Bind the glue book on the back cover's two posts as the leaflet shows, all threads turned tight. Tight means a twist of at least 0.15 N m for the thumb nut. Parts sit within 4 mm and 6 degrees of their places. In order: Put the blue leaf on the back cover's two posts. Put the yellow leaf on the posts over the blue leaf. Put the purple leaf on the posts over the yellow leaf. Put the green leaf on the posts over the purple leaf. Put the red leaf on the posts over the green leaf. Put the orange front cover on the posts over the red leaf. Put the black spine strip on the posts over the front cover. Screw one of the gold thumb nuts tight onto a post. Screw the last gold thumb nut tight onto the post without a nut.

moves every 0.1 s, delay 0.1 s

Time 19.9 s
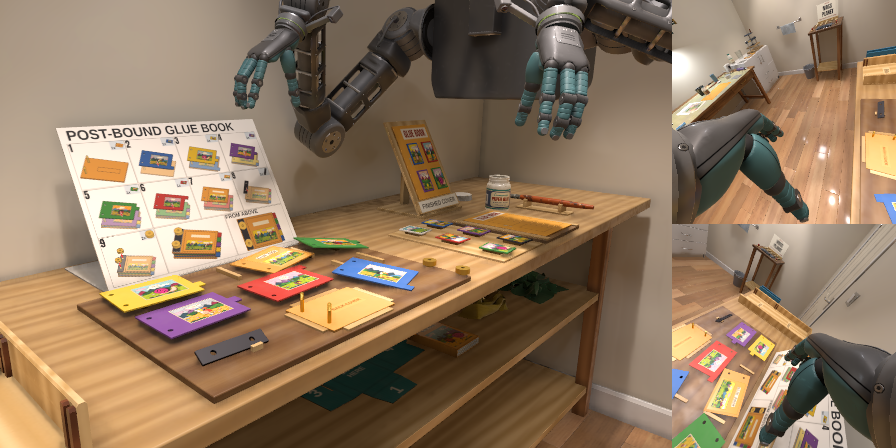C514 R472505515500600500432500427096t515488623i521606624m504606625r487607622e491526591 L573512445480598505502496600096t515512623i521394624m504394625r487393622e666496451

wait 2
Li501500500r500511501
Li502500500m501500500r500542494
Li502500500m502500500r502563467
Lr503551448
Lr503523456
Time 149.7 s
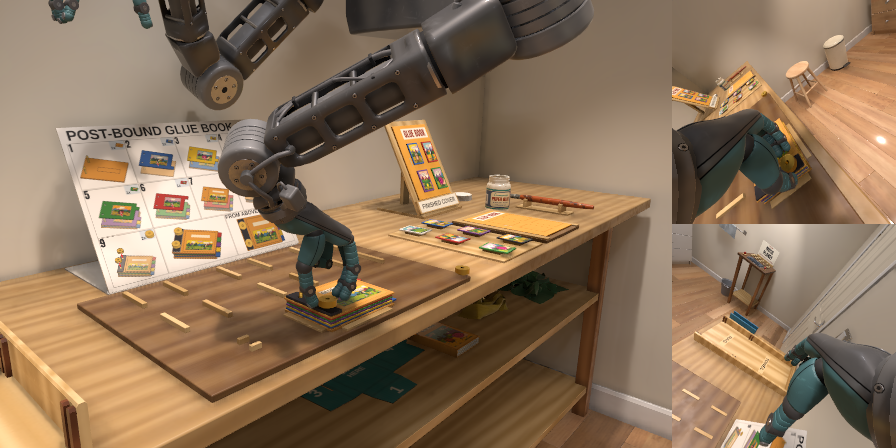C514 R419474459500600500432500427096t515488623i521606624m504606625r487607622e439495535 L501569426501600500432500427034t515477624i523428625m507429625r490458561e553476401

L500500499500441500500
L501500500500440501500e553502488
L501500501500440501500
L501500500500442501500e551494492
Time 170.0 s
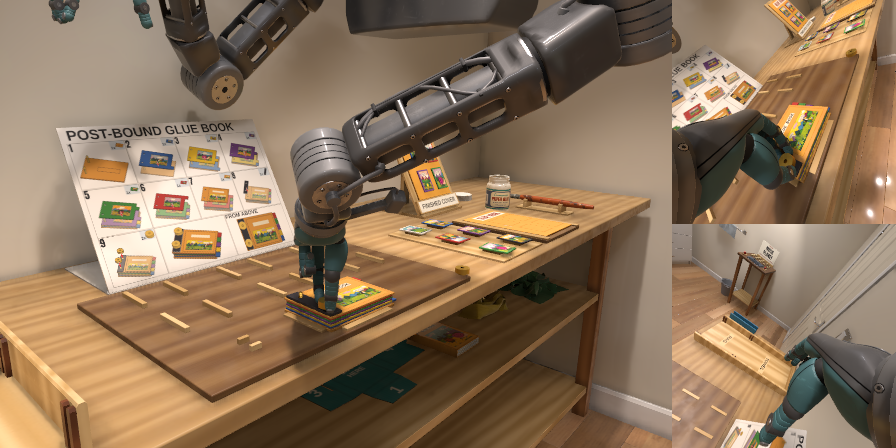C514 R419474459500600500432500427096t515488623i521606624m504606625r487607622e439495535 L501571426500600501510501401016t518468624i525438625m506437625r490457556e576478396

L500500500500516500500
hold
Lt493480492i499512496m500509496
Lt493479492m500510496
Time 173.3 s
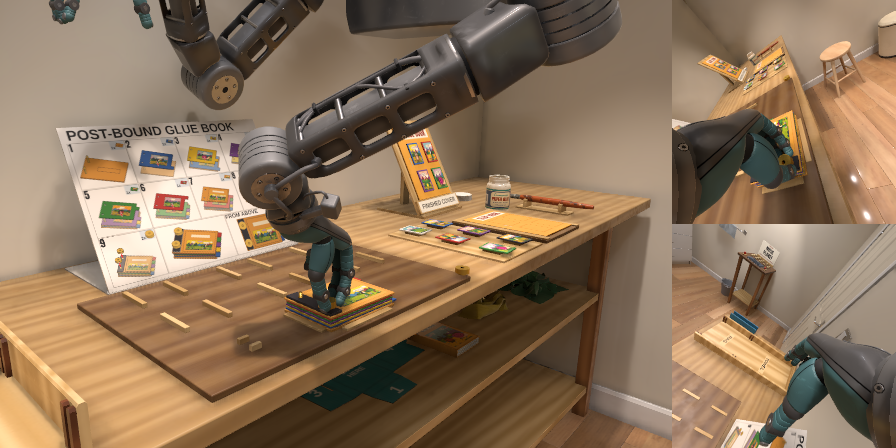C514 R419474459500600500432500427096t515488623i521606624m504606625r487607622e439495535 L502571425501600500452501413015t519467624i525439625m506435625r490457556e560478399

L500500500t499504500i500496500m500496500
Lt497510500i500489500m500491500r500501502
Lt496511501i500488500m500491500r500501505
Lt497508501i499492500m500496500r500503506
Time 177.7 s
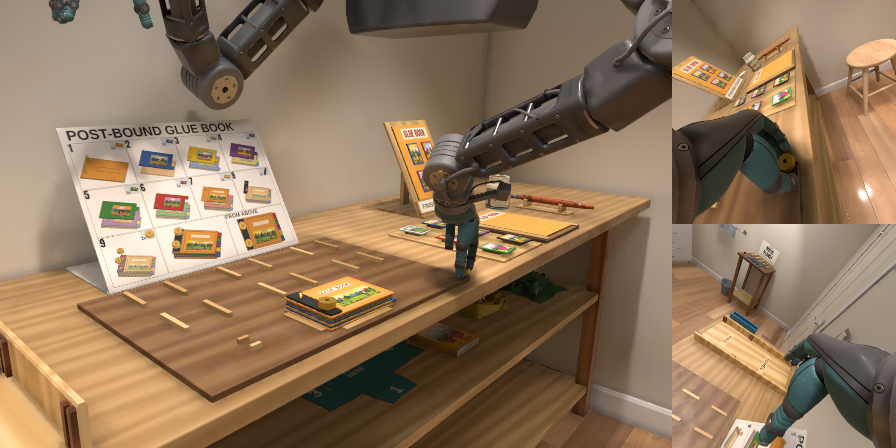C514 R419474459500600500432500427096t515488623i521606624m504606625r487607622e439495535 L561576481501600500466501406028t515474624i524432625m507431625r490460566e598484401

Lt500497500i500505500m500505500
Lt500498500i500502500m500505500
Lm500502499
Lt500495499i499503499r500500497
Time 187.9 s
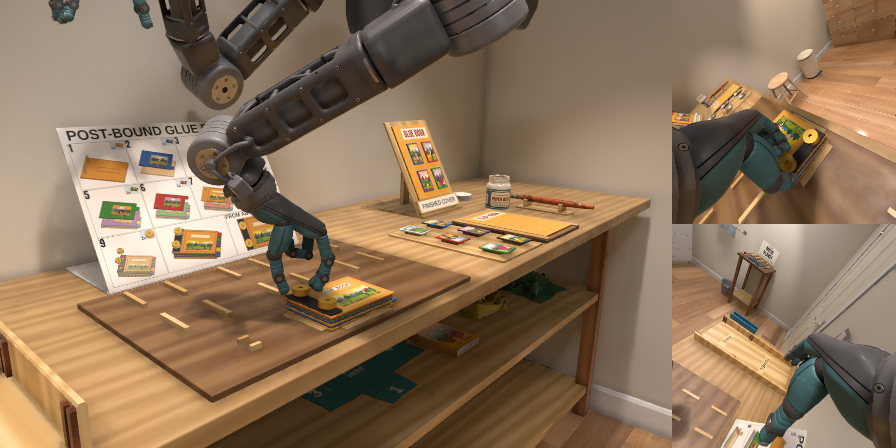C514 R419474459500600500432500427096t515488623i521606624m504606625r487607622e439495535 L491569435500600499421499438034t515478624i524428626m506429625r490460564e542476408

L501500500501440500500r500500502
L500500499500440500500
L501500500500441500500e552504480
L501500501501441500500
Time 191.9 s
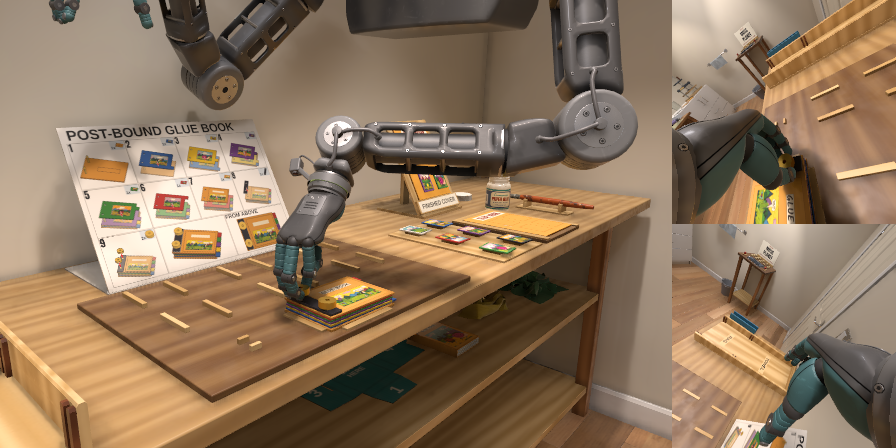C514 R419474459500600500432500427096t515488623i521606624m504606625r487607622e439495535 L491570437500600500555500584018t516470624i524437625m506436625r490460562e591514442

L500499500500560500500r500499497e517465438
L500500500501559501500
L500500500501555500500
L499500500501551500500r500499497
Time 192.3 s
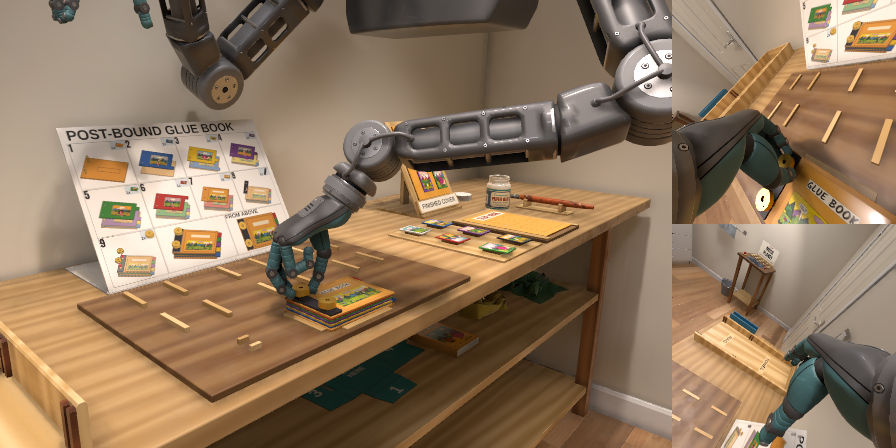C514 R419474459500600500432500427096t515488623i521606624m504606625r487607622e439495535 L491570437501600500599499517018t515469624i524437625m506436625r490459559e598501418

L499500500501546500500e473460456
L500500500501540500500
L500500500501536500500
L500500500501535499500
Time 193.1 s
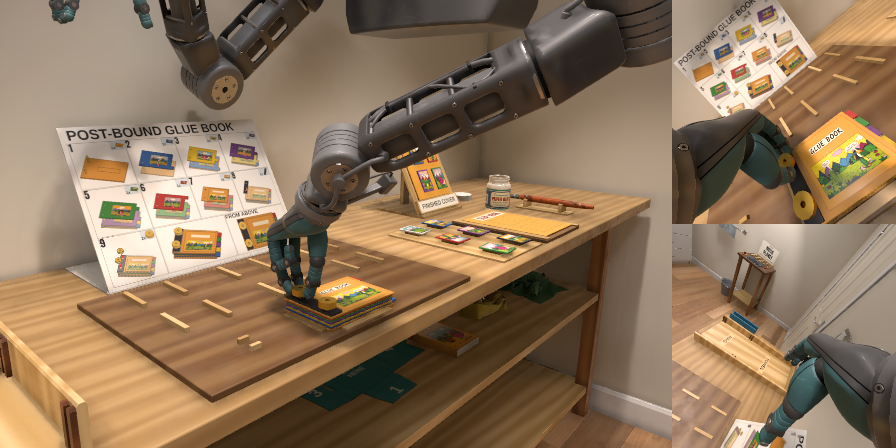C514 R419474459500600500432500427096t515488623i521606624m504606625r487607622e439495535 L492571436501600500557499418018t516469624i524437625m506437625r490458556e576478396

L500500500501553500500
L499500500500559500500e449502514
L499500501500560500500
L499500501500560500500
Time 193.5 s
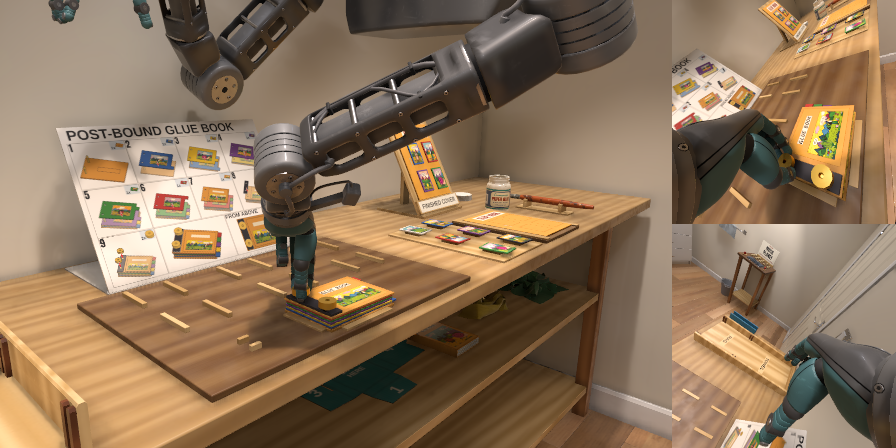C514 R419474459500600500432500427096t515488623i521606624m504606625r487607622e439495535 L492571435500600500494500400018t516469624i524437625m506437625r490458556e564480399

L499500501500560500500e449494524
L499500501499560500500
L499500501499560500500
L499500501499559500500e466490520
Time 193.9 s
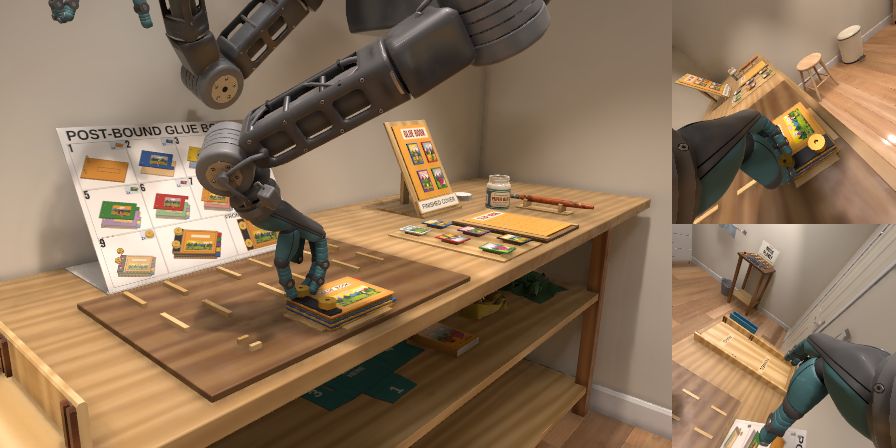C514 R419474459500600500432500427096t515488623i521606624m504606625r487607622e439495535 L491571435500600501417500444018t516469624i524437625m506437625r490458556e541477409

L499500501499558500500
L499500500499548500500t498488496i499506499r500499500
L499500501500534500500
L500500500500519500500
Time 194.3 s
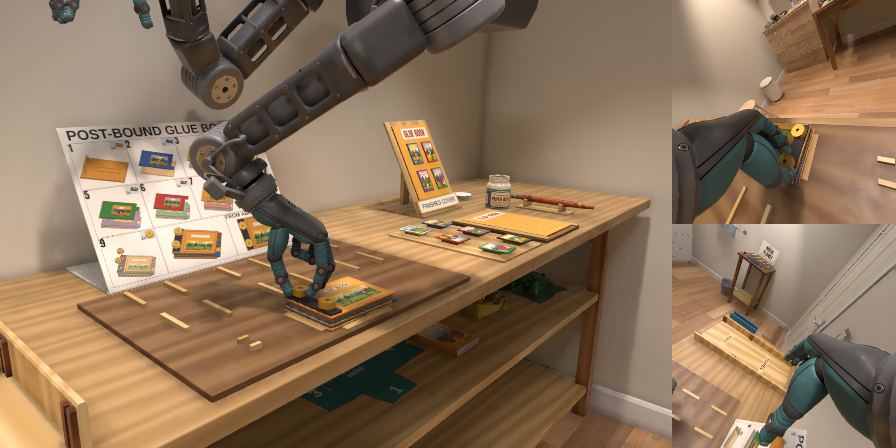C514 R419474459500600500432500427096t515488623i521606624m504606625r487607622e439495535 L491571435501600501400501503018t516469624i524437625m506436625r490457556e533474414

hold
hold
Lt499490497i499505499m500505498
L500500500500498501500t500496499i500502499m500502499
L500499500500491501500t500501500i500499500m500499500
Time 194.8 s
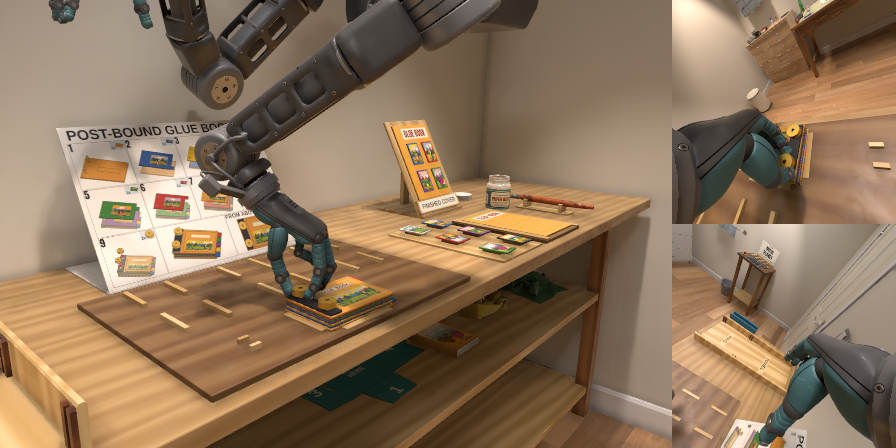C514 R419474459500600500432500427096t515488623i521606624m504606625r487607622e439495535 L491571435501600501401500514018t515469624i524437626m506436625r490457556e532473414

L500498500500480500500t500503500i500497500m500497500e505501496
L500497500500465500500t500504500i500495500m500496500
L500496499501452500500t500507500i500492500m500494500r500502504
L502498499501444500500t500505500r500501505e528508482
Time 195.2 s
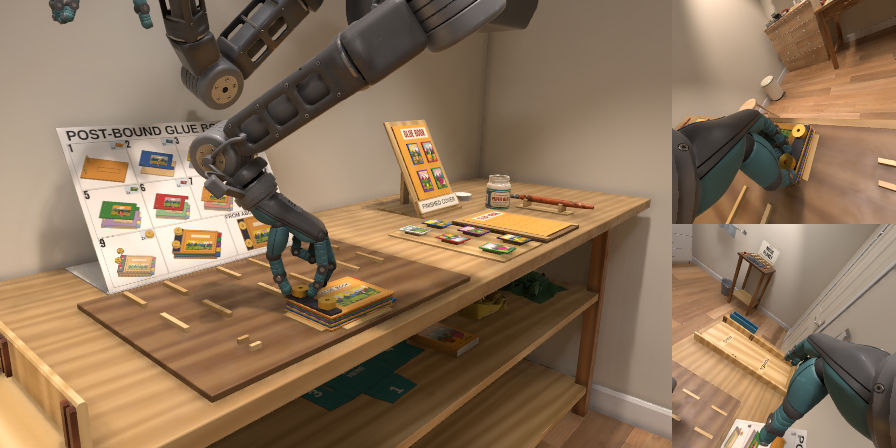C514 R419474459500600500432500427096t515488623i521606624m504606625r487607622e439495535 L491570436500600500402500479026t515473624i524433626m506433625r490457556e537475411

L502500499501441500500i499497500r500501505
L501500500500440500500r500501505
L501500500500440499500r500501505e545507477
L501500500501440499500r500501504
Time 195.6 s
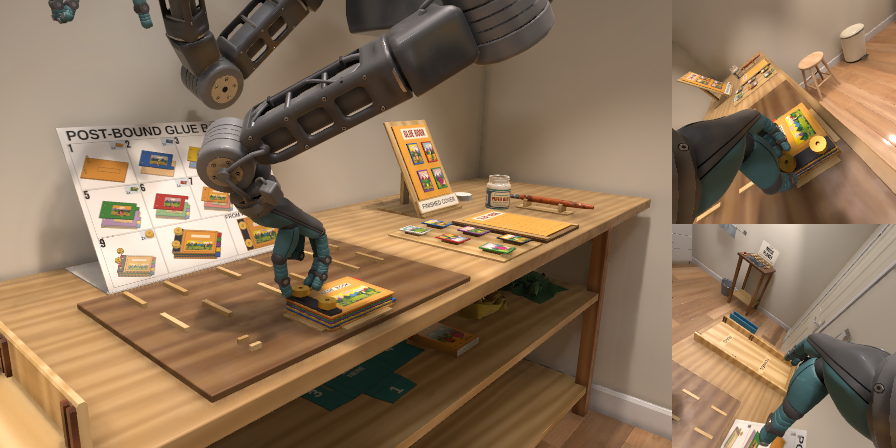C514 R419474459500600500432500427096t515488623i521606624m504606625r487607622e439495535 L491570435500600500448500415034t515477624i523428626m506429625r490459563e552478403

L500500500501440500500e552502480
L501500500500440501500
L501500501500442501500
L501501502500449501500e539495490
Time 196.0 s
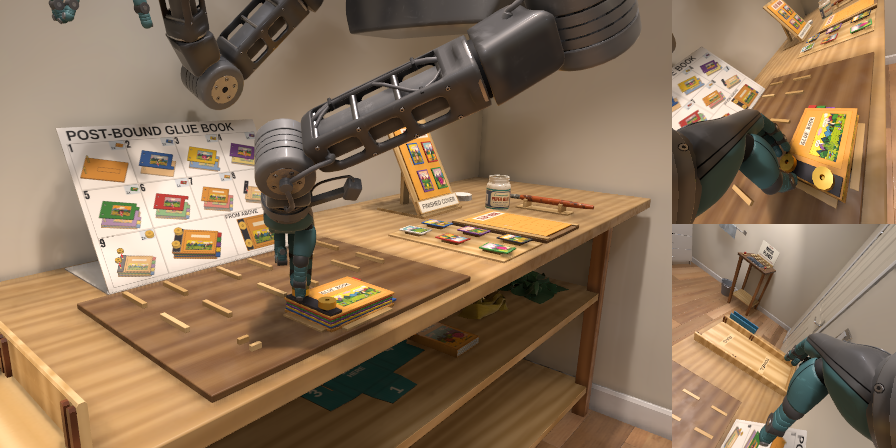C514 R419474459500600500432500427096t515488623i521606624m504606625r487607622e439495535 L491569435501600500528499404034t515477624i523428626m506429625r490460566e572479397

L501500502500456500500
L500500502500461500500e528504500
L500500502500463501500e532517509
L501501503500463501500
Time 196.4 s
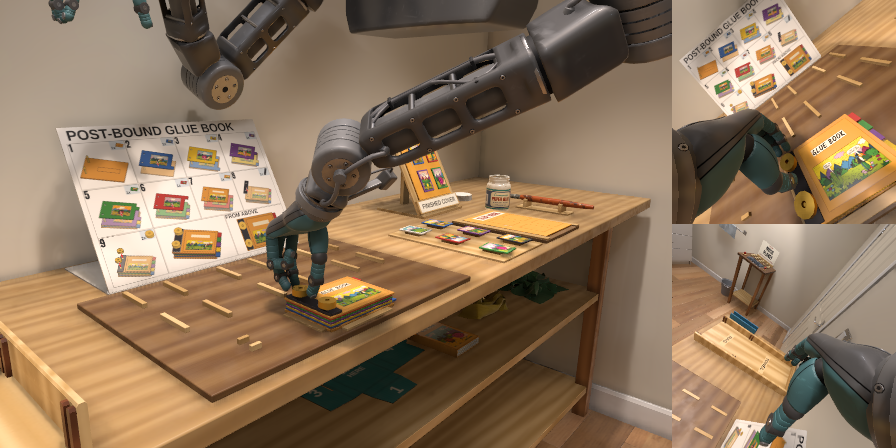C514 R419474459500600500432500427096t515488623i521606624m504606625r487607622e439495535 L492569436501600500578499437034t515477624i523428626m506429625r490460566e584480397

L499499502500463501500
L498499501500461500500
L499500500500456500500
L499500500500452500500
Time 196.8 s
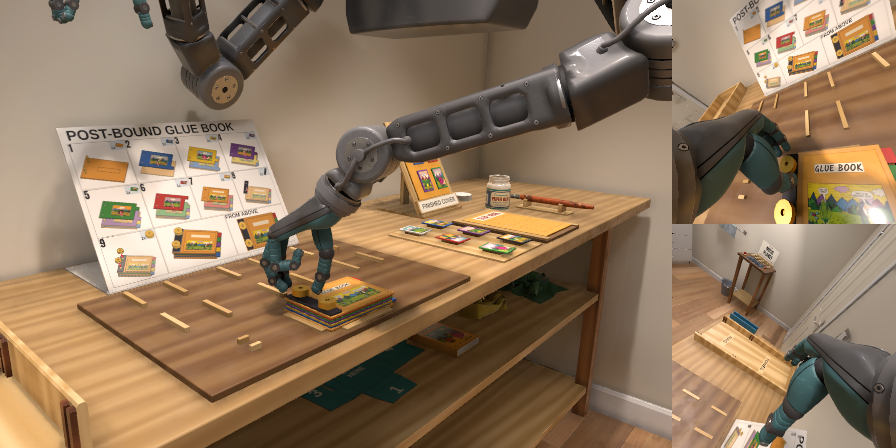C514 R419474459500600500432500427096t515488623i521606624m504606625r487607622e439495535 L491569437501600501597499476034t515477624i523428626m506429625r490460566e593488403

L499500500500446500500
L499499500500442500500
L499500501499439500500
L499500500499439500500e478533562
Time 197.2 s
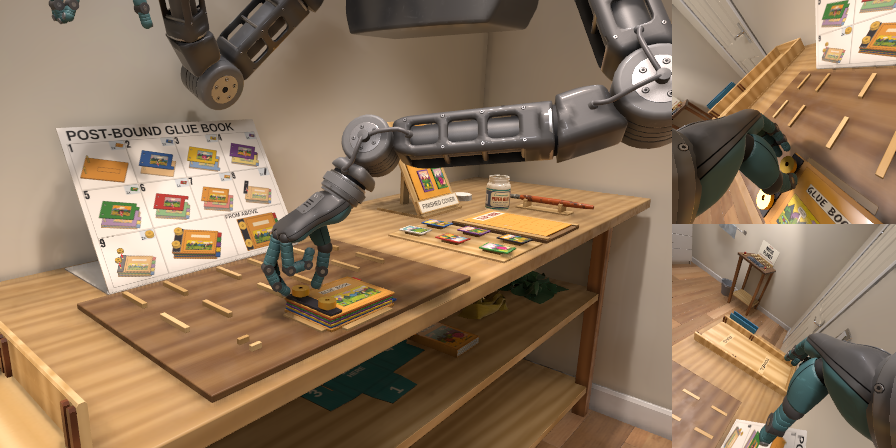C514 R419474459500600500432500427096t515488623i521606624m504606625r487607622e439495535 L491569437500600502589499545034t515477624i523428626m506429625r490460566e598504423

L499501500499439499500
L499501500499440499500
L500503502500441499500e454513554
L500503502500445499500
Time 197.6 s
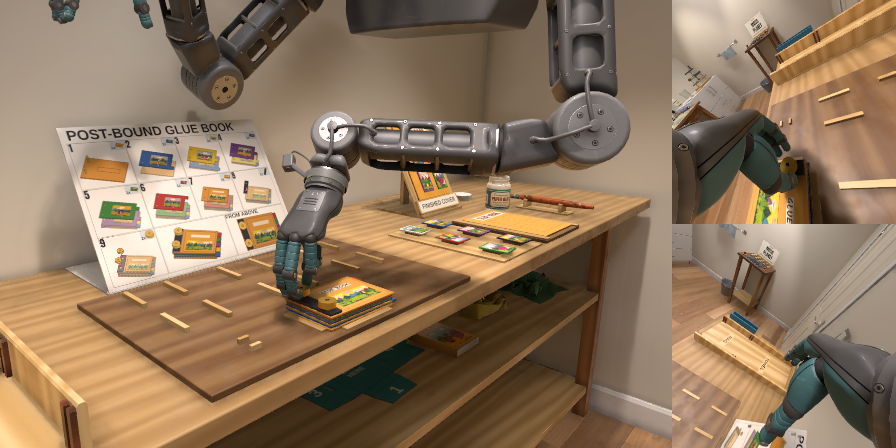C514 R419474459500600500432500427096t515488623i521606624m504606625r487607622e439495535 L490569436499600500518500598034t515477624i523428626m506429625r490460566e583516452

L500503501500457498500
L500503502500470498500
L500502502500485499500
hold
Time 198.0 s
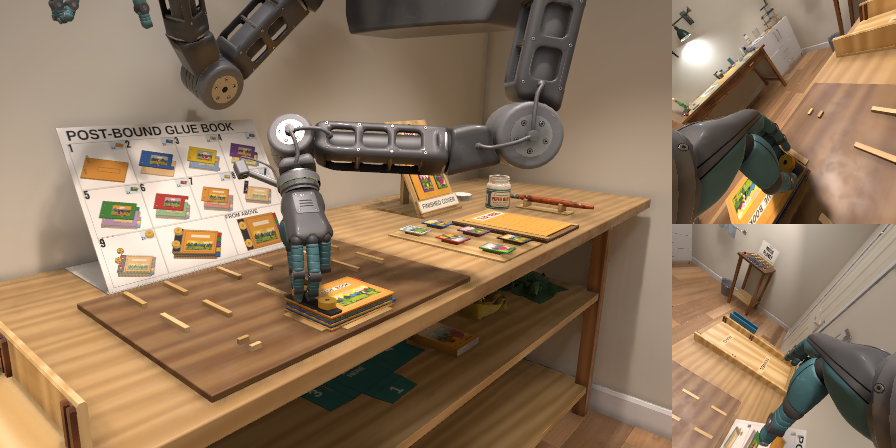C514 R419474459500600500432500427096t515488623i521606624m504606625r487607622e439495535 L490570436500600500467500594034t515477624i523428626m506429625r490460566e572516461

hold
Lt500496500i500506500m500505500
L499499501500500500500
Lt500496500i500506500m500505500
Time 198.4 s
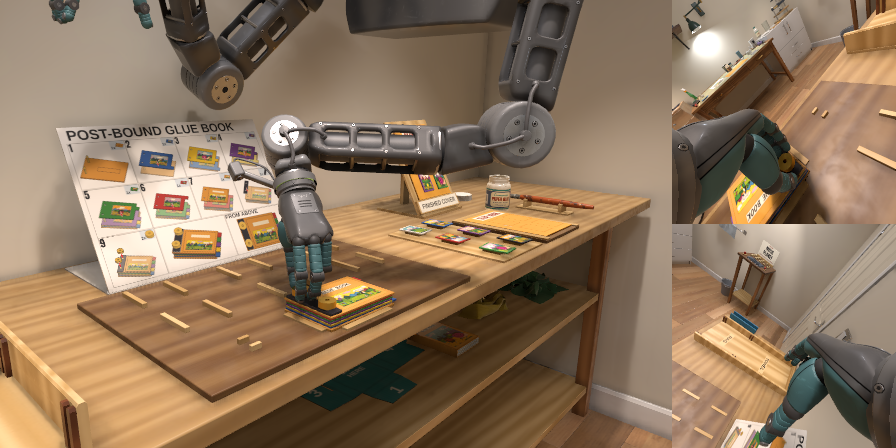C514 R419474459500600500432500427096t515488623i521606624m504606625r487607622e439495535 L490570436500600500462500593029t515476624i523431626m506431625r490460566e571516462

L500500500500501500500t500497501i500505500m500505500
L500500500500509500500t500497501m500501500
L500500501500520500500t500496500
L500500501500536500500t500497499i500503499m500502499e530501471
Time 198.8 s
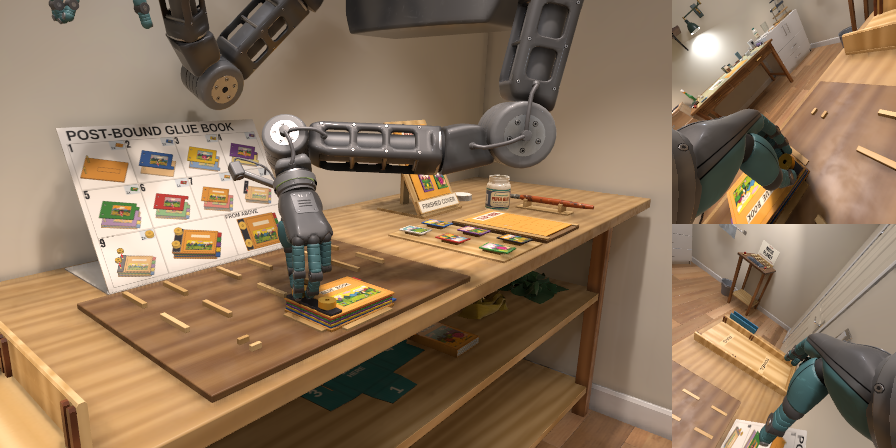C514 R419474459500600500432500427096t515488623i521606624m504606625r487607622e439495535 L490570436500600500466500594022t515472625i523436626m506435626r490460566e571516461

L499500500500549500500t500494498i500505498m500505498r500500498
L500500500500557501500r500500497
L500499501500559501500t501493498e543484445
L500499500500560501500t501492498m500504499r500500497
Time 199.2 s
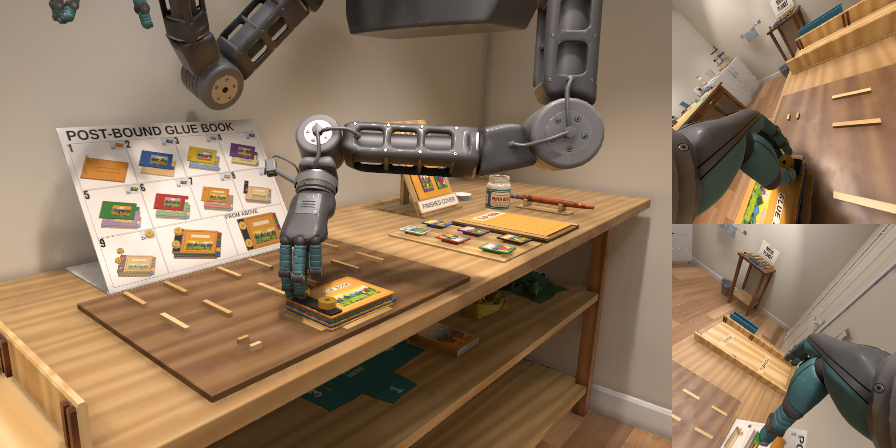C514 R419474459500600500432500427096t515488623i521606624m504606625r487607622e439495535 L490570437500600500526500597019t515470624i524438625m506436625r490460564e586515448

L500499500500560500500t501491498i499504499r500500497
L500499500500560500500t500490497i499505499m500505498e518466439
L500500500501560500500t500488497i499506499m500506498r500500497
L500500499501555500500t501488496
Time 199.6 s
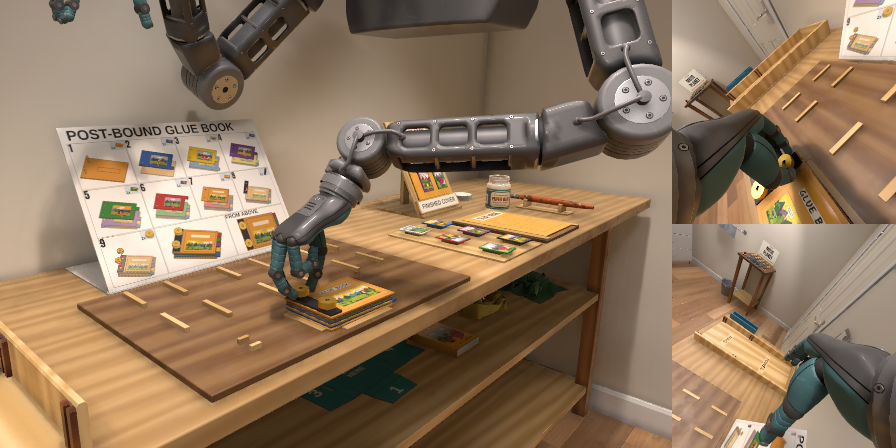C514 R419474459500600500432500427096t515488623i521606624m504606625r487607622e439495535 L491570438501600499593499537018t516469624i524438625m506436625r490460560e598501418

L499500499501550500500t501487496i499507498m500507498r500499497
L499500499501545500500e474460456
L499500499501541500500
L500501499501537500500t500488497r500499499
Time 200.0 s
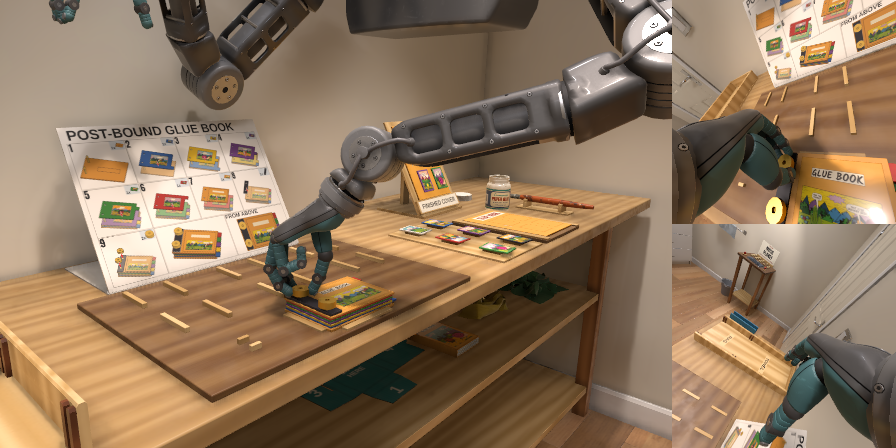C514 R419474459500600500432500427096t515488623i521606624m504606625r487607622e439495535 L492570437501600500597499478017t516470624i524439625m506437625r490459557e593489405

L500501499500535500500
L499501498500536499500
L499501498500537499500t500489497i499505499m500505498r500499499
L499500499501537500500t500490497
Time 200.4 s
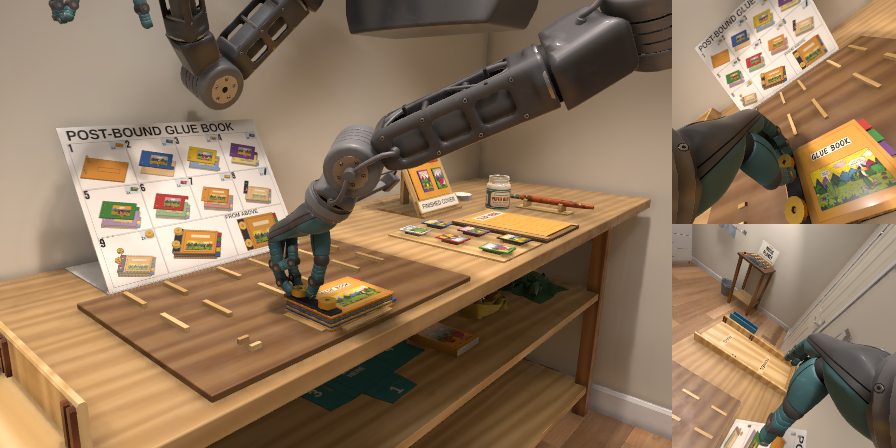C514 R419474459500600500432500427096t515488623i521606624m504606625r487607622e439495535 L492571436500600500576500434017t516470624i524438625m506437625r490458556e581478396

L499500499501543500500t499491497
L499501499500552500500
L498500499500559500500i499505498e448502515
L498500500500561500500
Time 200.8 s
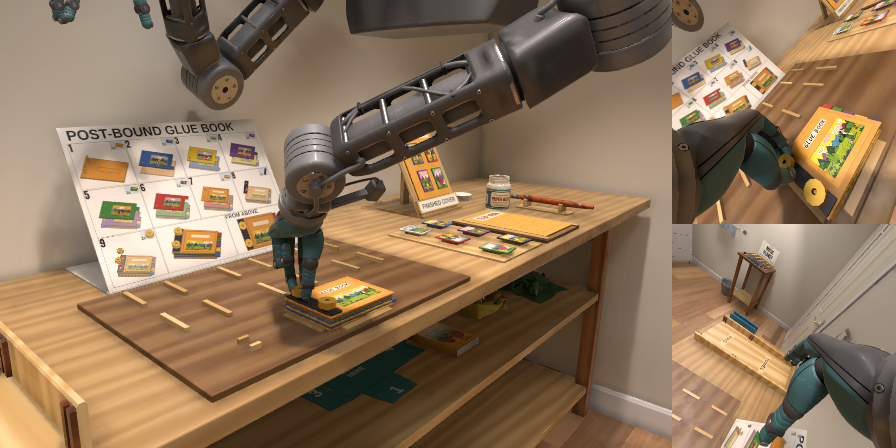C514 R419474459500600500432500427096t515488623i521606624m504606625r487607622e439495535 L492571436500600500517500401018t516470624i524438626m506436625r490457556e565479399

L498500500499561499500t500489497i499506498m500506498
L498500500499561500500t500487497i499507498m500507498e446494523
L498500501499561500500
L498500501499561500500
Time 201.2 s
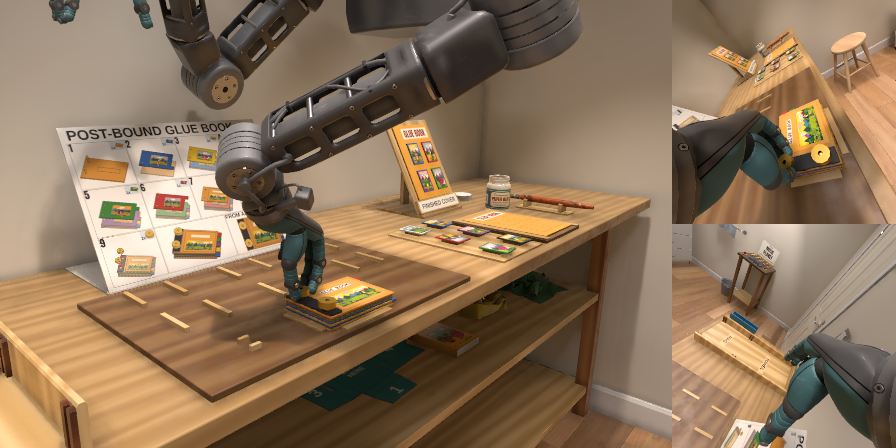C514 R419474459500600500432500427096t515488623i521606624m504606625r487607622e439495535 L492571435499600501438500421017t516469624i524438625m506436625r490457556e545477406

L499500502499561499500t499489496
L499500502498559500500t499490497i499505499m500506498e470490518
L499500502498549500500t499491497m500505498
L499500501499536500500i499504499
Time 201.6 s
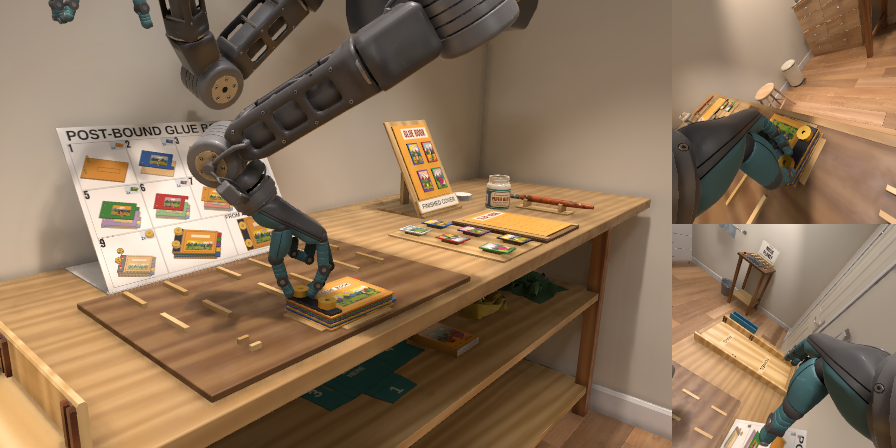C514 R419474459500600500432500427096t515488623i521606624m504606625r487607622e439495535 L491571435499600501402500481017t516470624i524439625m506437625r490457556e536475412

L499500501499521499500t499491498m500504498
hold
L500500502500503500500t499490498
Lt499490497
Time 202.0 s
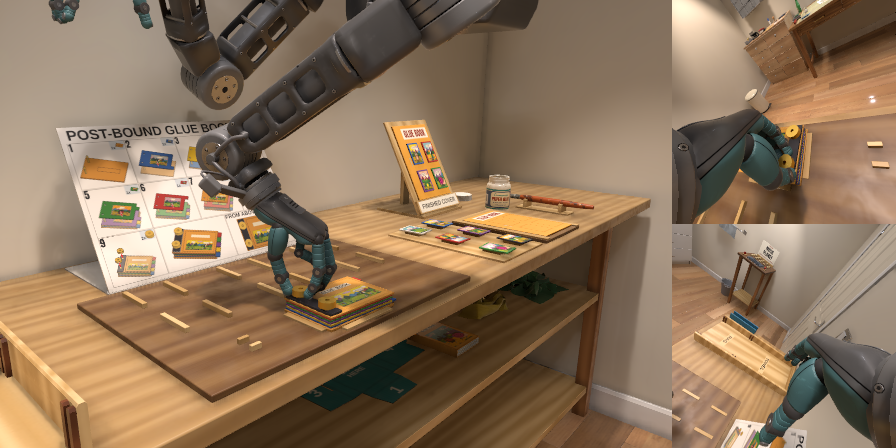C514 R419474459500600500432500427096t515488623i521606624m504606625r487607622e439495535 L491571435500600501401500516018t516470624i524438625m506437625r490457556e532473414

L500500501500500500500
Lt499494498i499503499m500503499
Lt500499500i500501500m500501500
L499500501500497500500t500502500i500499500m500499500
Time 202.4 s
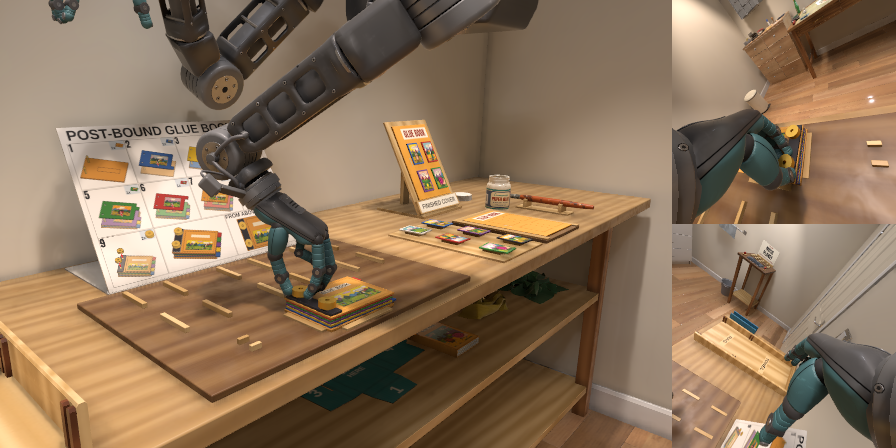C514 R419474459500600500432500427096t515488623i521606624m504606625r487607622e439495535 L491571435500600501401500516018t516470624i524438625m506436625r490457556e532473414

L499499501500489500500t500504500i500496500m500496500
L499498501500477500500t500506500i500491500m500493500r500500501
L500497499500461500500t500506500i500490499m500493499r500502505e512505492
L500497498500449500500i500494500m500496500r500501505
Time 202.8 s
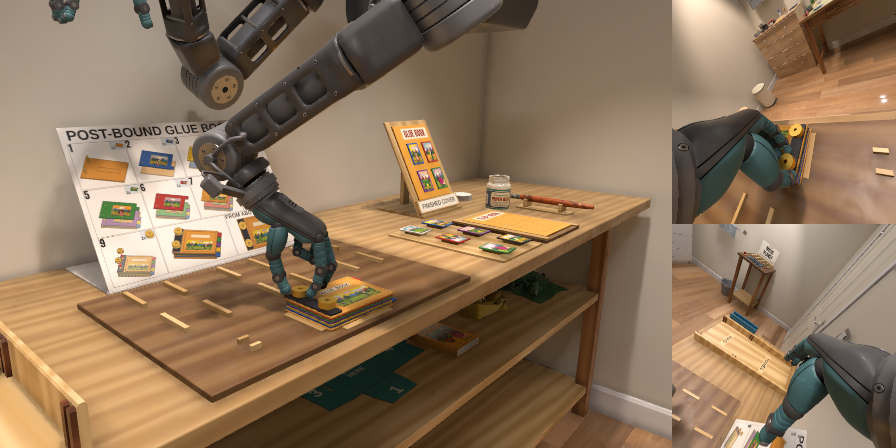C514 R419474459500600500432500427096t515488623i521606624m504606625r487607622e439495535 L491570436500600501400500495029t516475624i524432626m506431625r490457556e534474413

L501498498500443500500i500498500m500499500r500501505
L501500500500441500500t499500500i500501500r500501505e534508479
L502500500501440500500r500501505
L501500499500440500500
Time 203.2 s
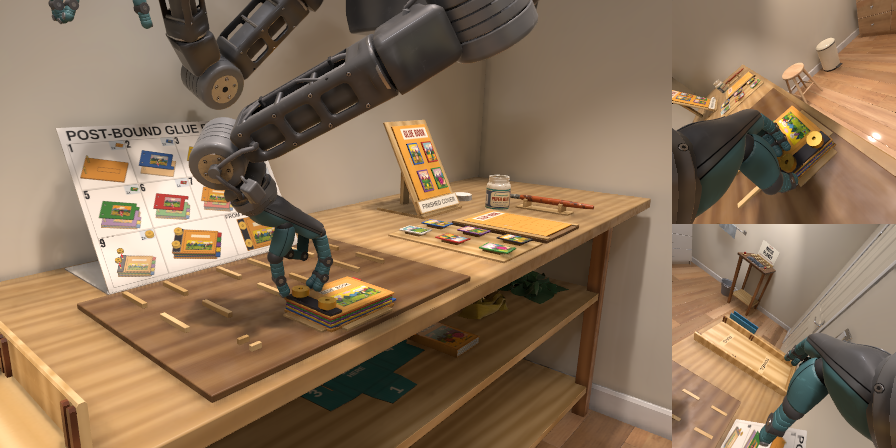C514 R419474459500600500432500427096t515488623i521606624m504606625r487607622e439495535 L491570435500600500433500426035t515478624i524428625m506428625r490459563e547478405

L502500500500440500500e551505477
L501500501500440500500
L500500500501440500500e553498482
L501500501501442501500
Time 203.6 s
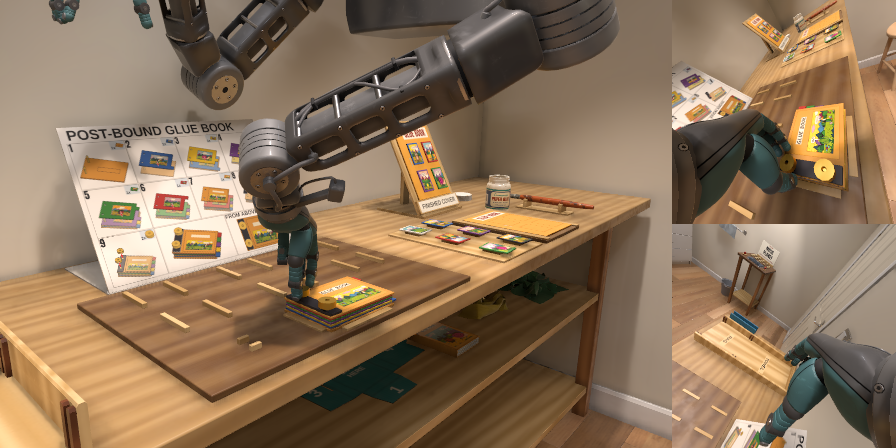C514 R419474459500600500432500427096t515488623i521606624m504606625r487607622e439495535 L491570435501600499500499400034t515478624i524428625m506429625r490459566e562479399

L501500501500450501500
L501500502500457501500
L499500502500461501500e528506502
L500500502500463500500e530516509
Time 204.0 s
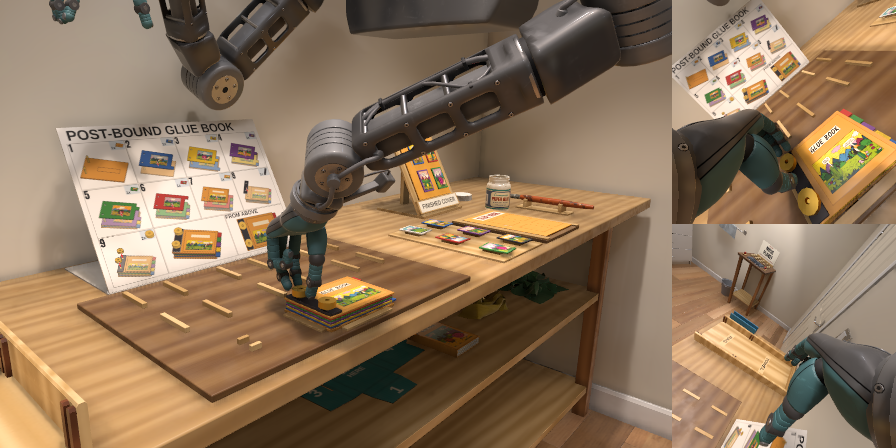C514 R419474459500600500432500427096t515488623i521606624m504606625r487607622e439495535 L491569436501600500570499429034t515478624i524428625m506429625r490459566e581478395

L501500503500464500500
L499499501500464500500
L498499501500461501500
L499500500500456501500
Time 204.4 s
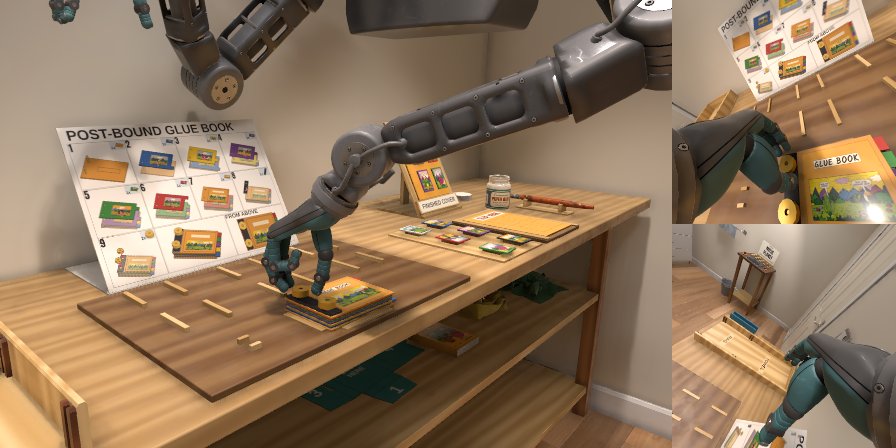C514 R419474459500600500432500427096t515488623i521606624m504606625r487607622e439495535 L492569437501600501593499464034t515478624i524428625m506429625r490459566e590485400

L500501501500451500500
L499500500499445500500
L498499500499441500500
L499499501499439500500
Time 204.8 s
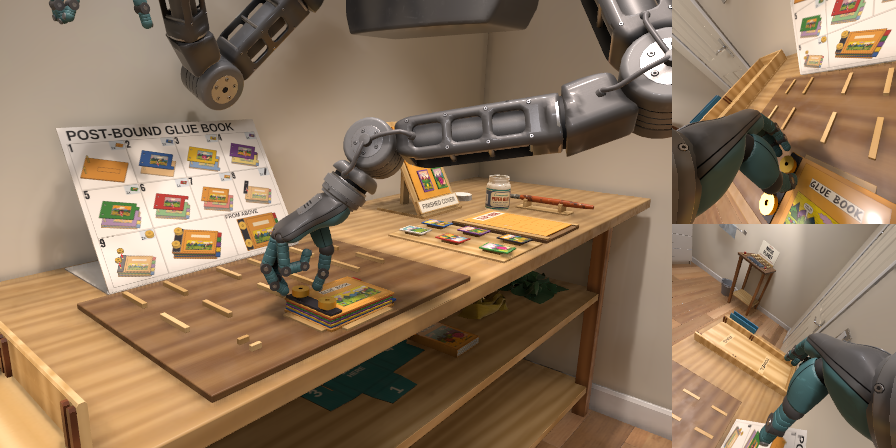C514 R419474459500600500432500427096t515488623i521606624m504606625r487607622e439495535 L491569437501600501596499528034t515478624i524428625m506429625r490459566e598500417

L499500500499439500500e476532561
L499501500499439500500
L499502500500440499500
L500503502500441499500e454512553
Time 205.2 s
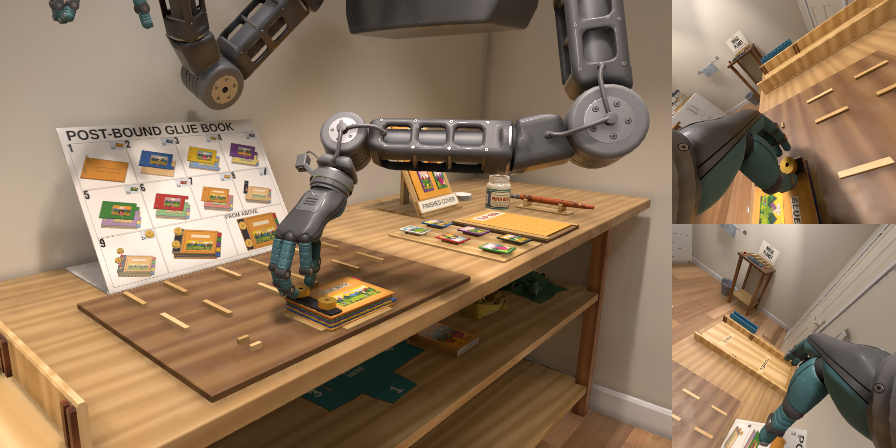C514 R419474459500600500432500427096t515488623i521606624m504606625r487607622e439495535 L490569436499600500535500594034t515478624i524428625m506429625r490459566e586515447

L500503502500446499500
L499502502500457499500
L500503502500471498500
L500502501500486499500
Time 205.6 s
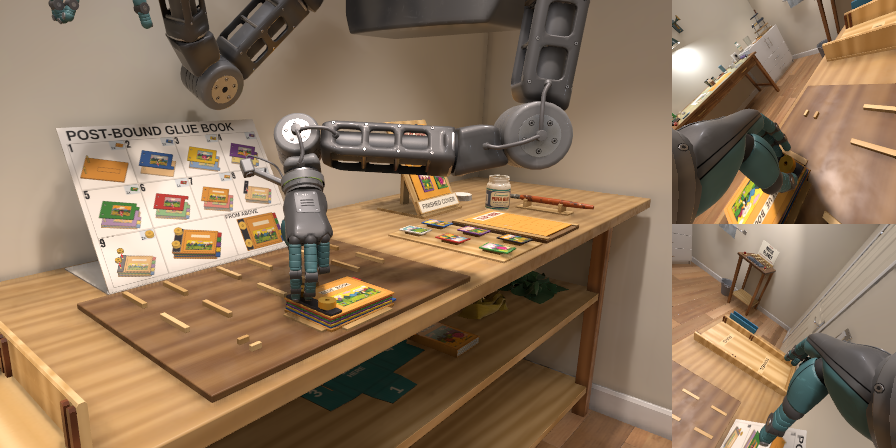C514 R419474459500600500432500427096t515488623i521606624m504606625r487607622e439495535 L490570436499600500473500596034t515478624i524428625m506429625r490459566e574516459

hold
hold
hold
Lt500498500i500502500m500502500
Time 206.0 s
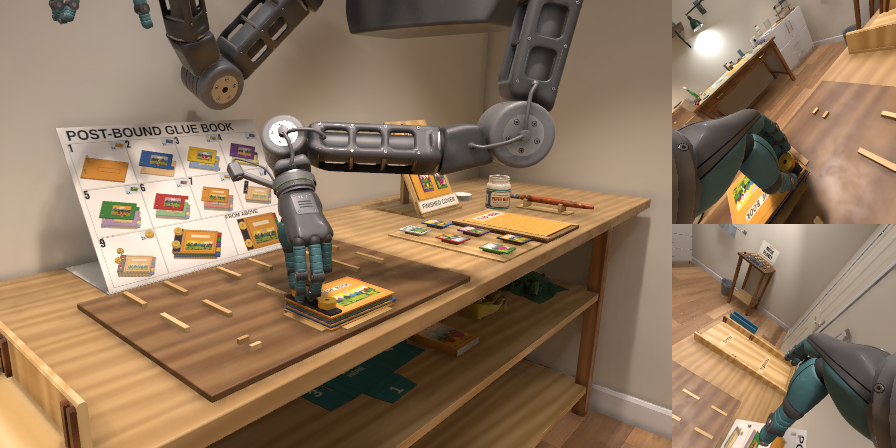C514 R419474459500600500432500427096t515488623i521606624m504606625r487607622e439495535 L490570436499600500461500592034t515478624i524428625m506429625r490459566e570516462

L501499500500500499500t500496500i500504500m500505500
Lt500496500i500504500
L500500500500502500500t500496500i500504500m500505500
L499500500500510500500t500496500i500505500m500505500
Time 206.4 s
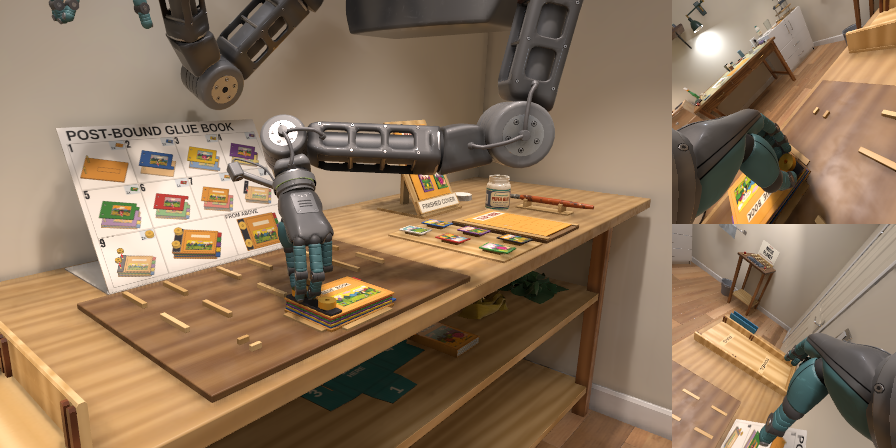C514 R419474459500600500432500427096t515488623i521606624m504606625r487607622e439495535 L490570436500600500461500592026t515474624i524432625m506433625r490459566e570516462

L500500500500520500500
L500500500500535500500t500499500i500501500m500501500e530501471
L500500500500548501500t500497499i499501499m500502499
L499499500500557501500t501492498i499503499m500504498r500500497
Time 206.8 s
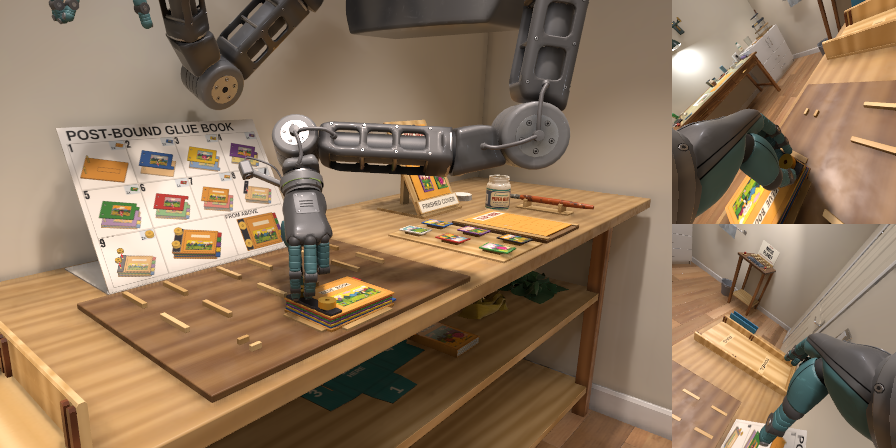C514 R419474459500600500432500427096t515488623i521606624m504606625r487607622e439495535 L490570436500600500486500599021t515471624i524435625m506436626r490459566e577517456

L499499501500560501500t501488497i499505499m500506498e542484446
L499499501500560500500t501488497i499505499m500506498r500500497
L499499500501560500500t500493498i500503499m500504498r500500497e527471440
L499500500501560500500
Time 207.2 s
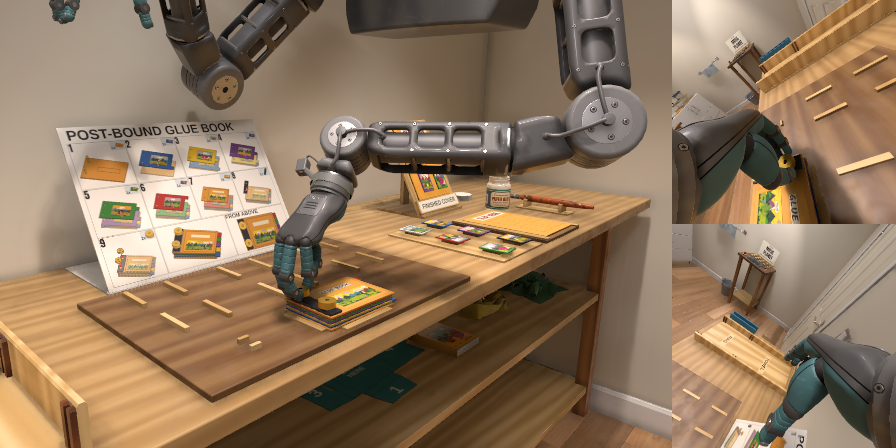C514 R419474459500600500432500427096t515488623i521606624m504606625r487607622e439495535 L491570437501600499570500572018t516469624i523437625m506436625r490459562e596508430

L500500500501560501500i500502499r500500497e507461440
L499500501501556501500t500492497i499503499m500505498r500499497
L499500500501551500500t500493499i499502500m500504499
L499500500501546500500t500492498i499503499m500505498r500499497
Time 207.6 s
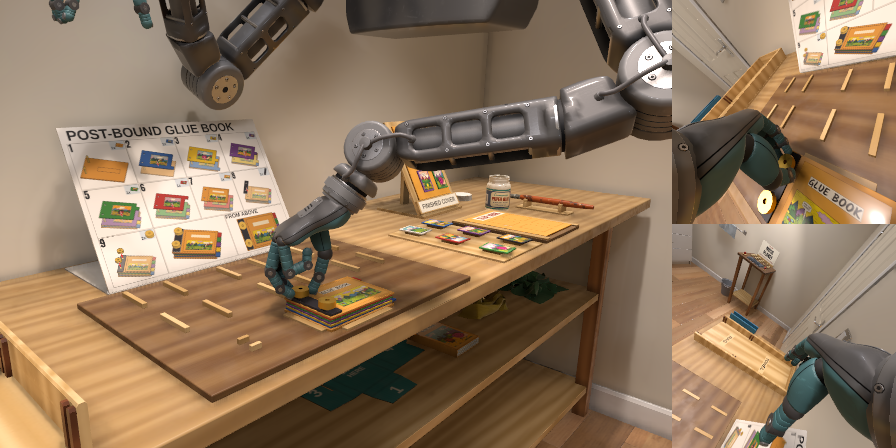C514 R419474459500600500432500427096t515488623i521606624m504606625r487607622e439495535 L492571437501600500600499509018t515470624i524437625m506436625r490459559e597497413

L500500500501541500500t501490497r500499498
L500500500501537500500t501488497i500504499m500506498r500499498
L500500500501535499500t500489497
L500500500501535499500
